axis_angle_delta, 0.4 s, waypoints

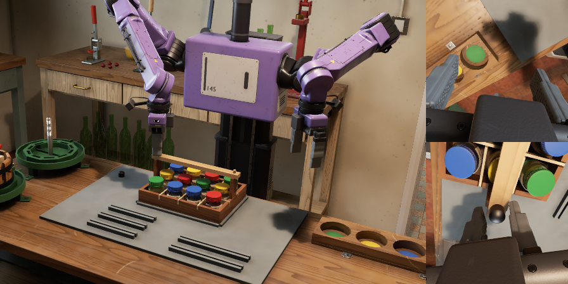R 427 -106 151, 0 0 -100, 93 37 0, 32. L 467 350 242, 0 0 -100, -74 -68 0, 94. Base. Camera 1813 606 789, -87 -34 -36, -38 92 6

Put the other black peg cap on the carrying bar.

right position: -1.0 -3.9 2.4; rotation: -0.26 0.25 -0.93 0.2
left position: 0.0 0.0 0.0; rotation: -0.62 0.77 -0.12 0.2
base: 0.0 0.0 0.1
